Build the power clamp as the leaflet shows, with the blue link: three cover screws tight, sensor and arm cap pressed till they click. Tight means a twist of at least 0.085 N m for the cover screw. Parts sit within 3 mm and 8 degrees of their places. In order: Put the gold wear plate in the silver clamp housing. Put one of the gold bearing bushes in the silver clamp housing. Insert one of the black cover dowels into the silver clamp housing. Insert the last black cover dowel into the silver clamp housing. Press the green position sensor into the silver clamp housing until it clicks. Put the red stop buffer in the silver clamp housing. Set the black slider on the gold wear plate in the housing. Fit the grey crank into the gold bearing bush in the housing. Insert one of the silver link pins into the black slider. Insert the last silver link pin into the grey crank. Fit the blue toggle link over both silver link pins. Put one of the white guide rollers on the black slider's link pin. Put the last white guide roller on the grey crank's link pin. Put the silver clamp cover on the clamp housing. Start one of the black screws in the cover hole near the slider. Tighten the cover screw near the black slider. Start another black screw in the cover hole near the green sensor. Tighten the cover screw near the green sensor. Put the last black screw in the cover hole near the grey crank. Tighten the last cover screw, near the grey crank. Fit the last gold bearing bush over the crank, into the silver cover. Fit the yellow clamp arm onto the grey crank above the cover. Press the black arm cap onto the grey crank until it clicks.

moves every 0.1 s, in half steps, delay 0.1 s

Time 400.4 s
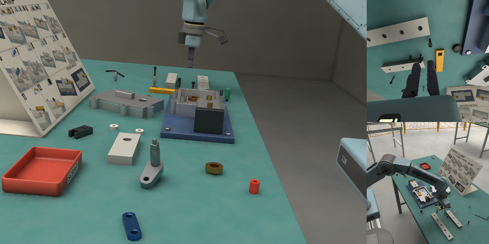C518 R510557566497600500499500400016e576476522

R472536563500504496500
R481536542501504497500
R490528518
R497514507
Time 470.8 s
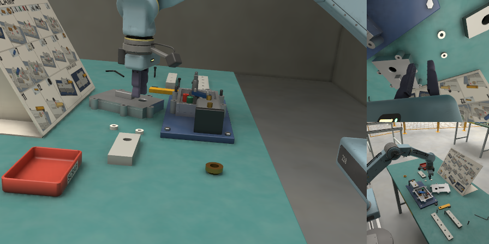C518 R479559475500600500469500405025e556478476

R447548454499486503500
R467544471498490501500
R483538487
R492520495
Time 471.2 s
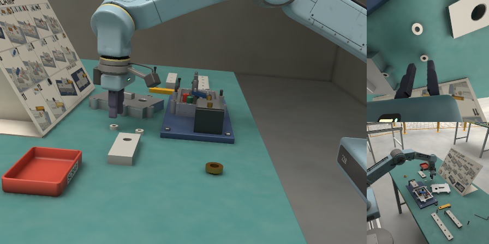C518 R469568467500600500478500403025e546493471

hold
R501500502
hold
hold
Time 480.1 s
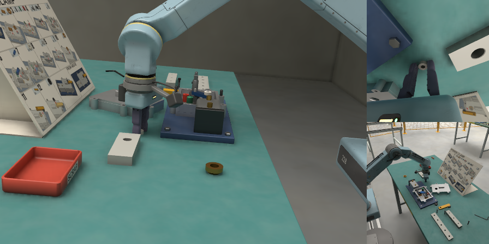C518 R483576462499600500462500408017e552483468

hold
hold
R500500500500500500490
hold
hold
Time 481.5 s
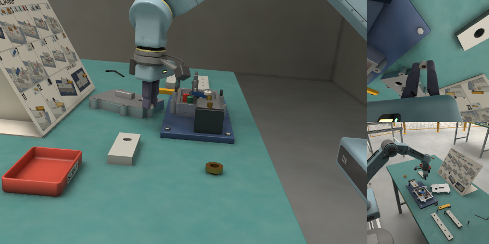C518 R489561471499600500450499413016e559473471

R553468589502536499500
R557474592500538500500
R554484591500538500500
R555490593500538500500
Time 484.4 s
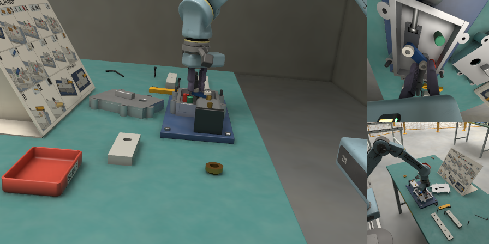C518 R513562511500600500411500454023e572461487

hold
R500496500
R497474499
R493450500
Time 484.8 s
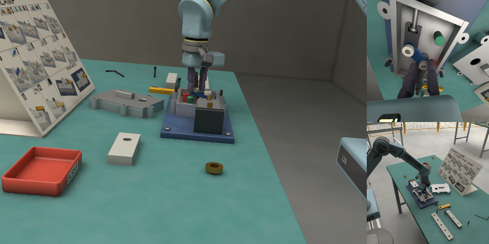C518 R513561511500600500411500454022e572461487

R473434497501490502500
R451432496500478500504
R430450495500470500500
R416476496500466500500
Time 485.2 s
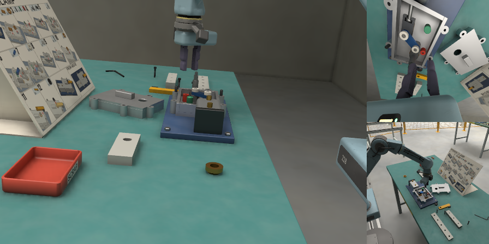C518 R505547510500600500417500444026e574460486

R411498495500464500500
R409510496500462500500
R409524496500462500500
R411538495498464501500
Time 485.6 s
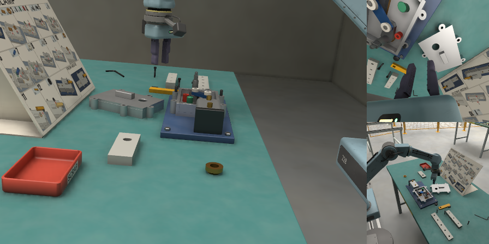C518 R486546510500600500435500424026e563471488

R423554495498468501500
R438562497501474502500
R460560498501482502500
R480548498
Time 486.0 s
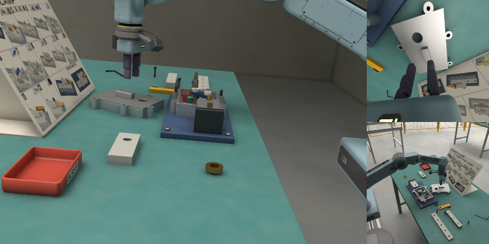C518 R471557509500600500454500411026e549491491

R494526501
R498510501500500500500
hold
hold
R500508500
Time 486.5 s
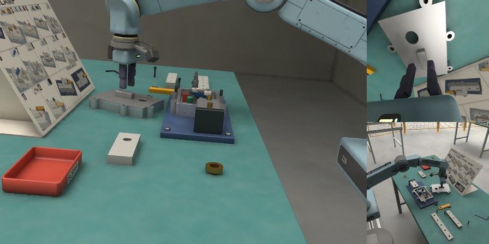C518 R469562509500600500455500411026e547497491

R500516500
R500524500
R501524502
R501522502
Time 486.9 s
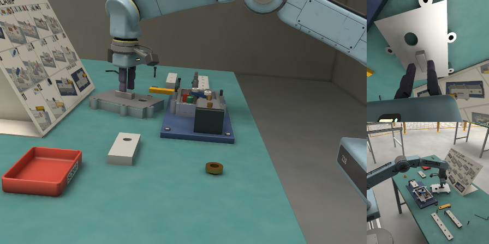C518 R469564509500600500455500411026e547498491

R501516502
R500508500
hold
R500500500500500500486
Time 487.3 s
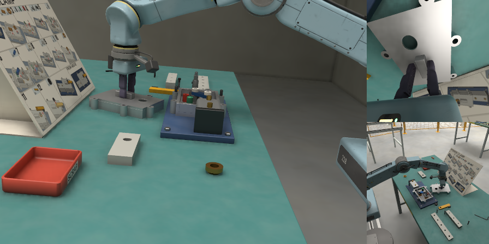C518 R469569509500600500455500411026e546499492

hold
hold
hold
hold
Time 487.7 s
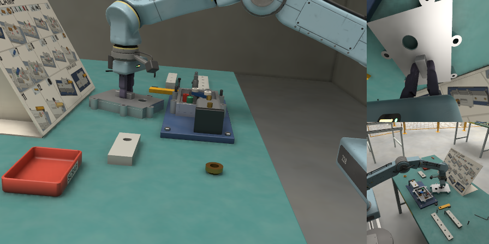C518 R469569509500600500455500411018e546499492

hold
R500500500500500500490
hold
hold
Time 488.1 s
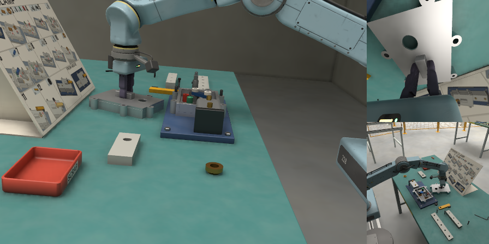C518 R469569509500600500455500411018e546499492

hold
hold
R502470499500498500500
R504438500500494500500
R517402501501480502500
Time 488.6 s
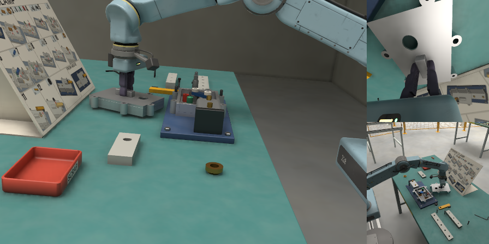C518 R469565509500600500456500410018e547498492

R533384501500462500500
R551382500500442500500e556410511
R564394502500428500500
R572414504500420500500
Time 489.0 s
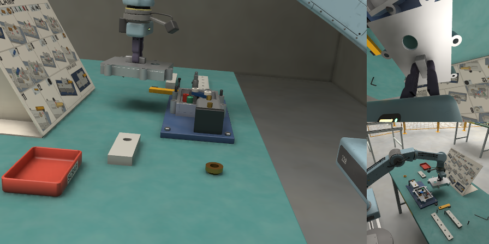C518 R476545509500600500482500402018e555483492

R575428502500414500500
R577444501500414500500
R575456502500414500500
R575468502500414500500
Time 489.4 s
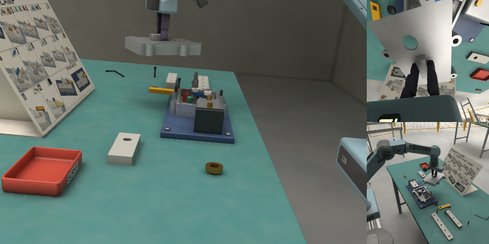C518 R494529509500600500551500414018e571465495

R575480502500416500500
R575500502500414500500
R574520503500416500500
R564552502500428500500
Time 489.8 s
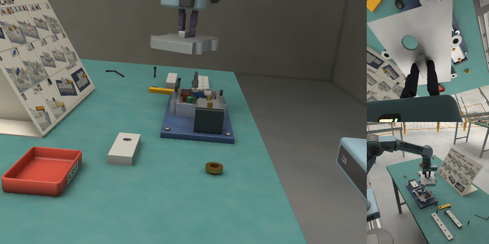C518 R510528510500600500593500463018e585455498

R548572502500446500500
R528570500500468500500
R512552500500488500500
R504526500500498500500
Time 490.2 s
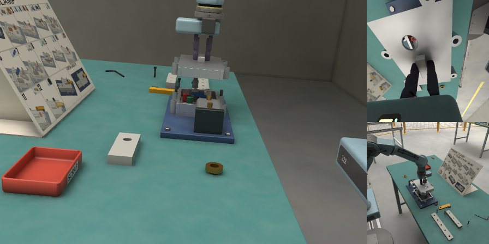C518 R519543510500600500600500496018e590453501

hold
R500496500
hold
hold
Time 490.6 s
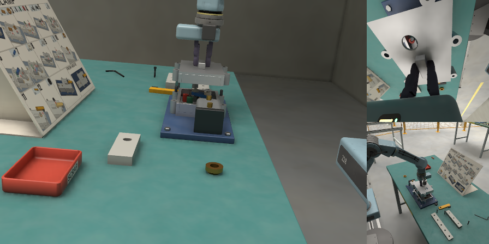C518 R520545510500600500600500497018e589454502

hold
R500498500
R501504502
R501506502
R501506502
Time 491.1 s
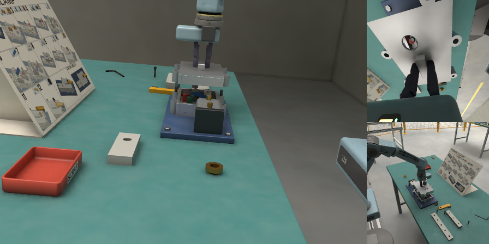C518 R519546510500600500600500497018e589454502

R500506500501500502500
R500508500
R502506499
R502506499
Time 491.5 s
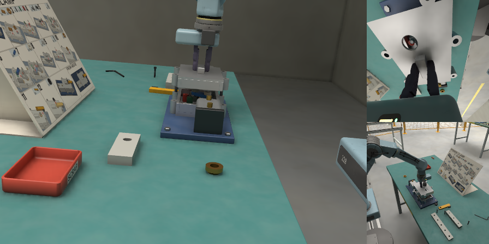C518 R519548510499600501600501496018e588455503

R500506500
R500508500
R500508500
R499506498
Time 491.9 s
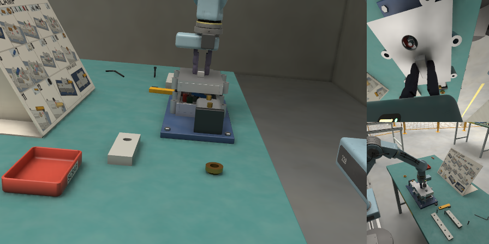C518 R520551510499600501600501497018e587456503

R499506498
R502506499
R500506500
R500504500
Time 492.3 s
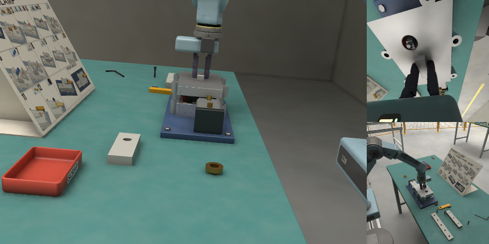C518 R519553510499600501600501497018e586456503

R500502500
R502502499
R500504500
R500506500
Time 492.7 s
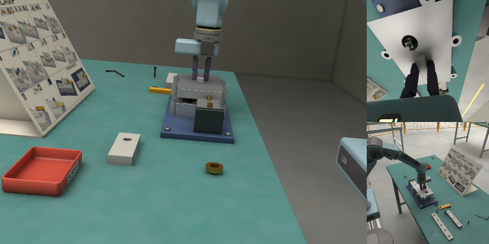C518 R519554510499600501600501496018e586457504

R500508500
R500508500
R500508500
R501506502
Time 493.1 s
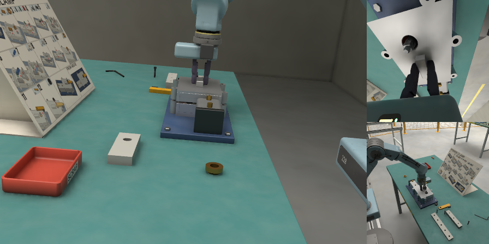C518 R519556510499600500600501497018e585458504

hold
R500496500
hold
hold
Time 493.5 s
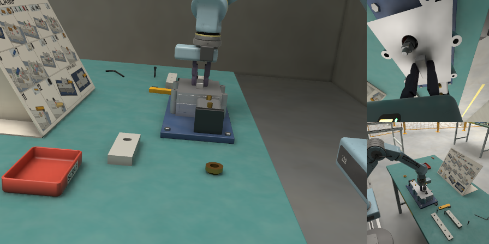C518 R519557510500600500600500497018e584458504

hold
hold
hold
R500496500500500500515
R501500502500500500504
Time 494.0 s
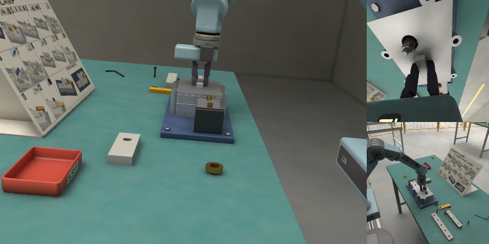C518 R519557510500600500600500496018e584458504

hold
R501488502
R501464502
R497450523500504500500
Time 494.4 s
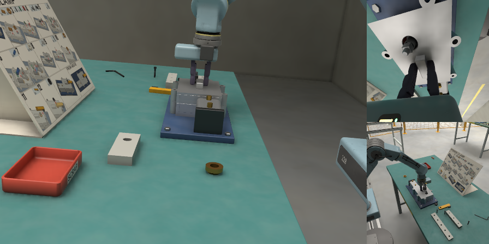C518 R519556510500600500600500497022e585458504

R489450556500510500496
R482464583500514500500
R478482597500516500500
R478498599500516500500
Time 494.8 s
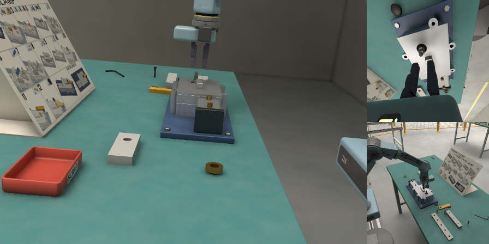C518 R518547518499600501600501492018e587457507

R478508599500516500500
R479514601500518500500
R478520597500516500500
R478528597502516499500
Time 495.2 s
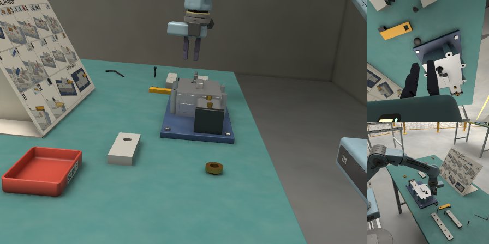C518 R513547542499600500597501478018e583465516

R477534595500516500500
R480542588500516500500
R485550576500512500500
R488548551501508502500
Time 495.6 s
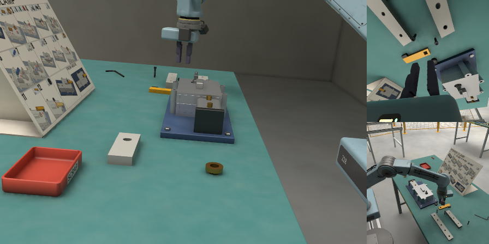C518 R508554563500600500594500466018e576479526

R492542530501506502500
R497528514
hold
hold
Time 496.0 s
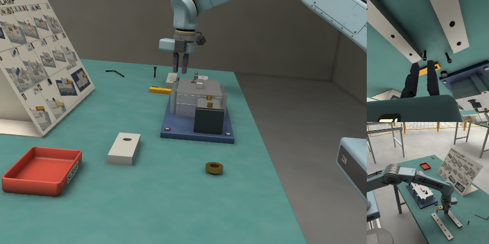C518 R506563571500600500592500462018e573488531

hold
R499502498
R499510498
R501518497
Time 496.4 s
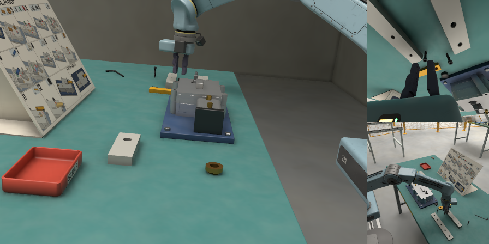C518 R506563571499600500592501462018e573488531

R500520500
R498516501
R498510501
hold
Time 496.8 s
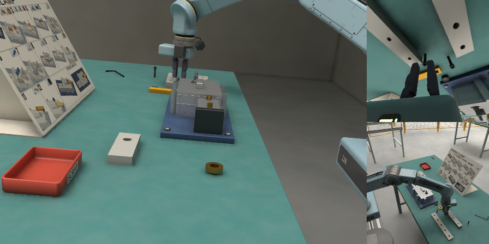C518 R506567571499600500592501462018e572490531

R500500500
R500500500502500499482
hold
R500500500500500500500
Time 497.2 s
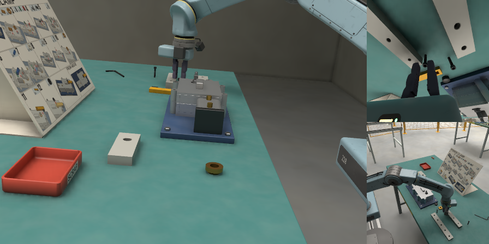C518 R506567571500600501592501462012e572490531

R500500500
hold
hold
hold
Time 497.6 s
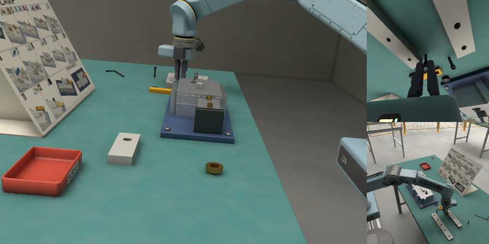C518 R506567571500600501592501462009e572490531

hold
R501474497500498500500
R504448491500494500500
R513430467500484500500
R521426441499472498500
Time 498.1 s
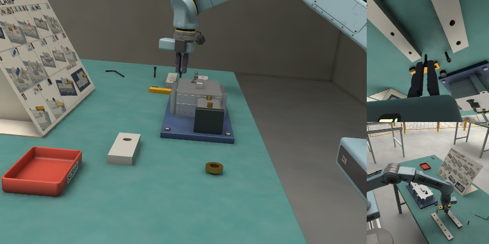C518 R507560569499600501594501465009e573487530

R527430421500460500500
R533442411500454500500
R536454404499452498500
R534462401499450498500
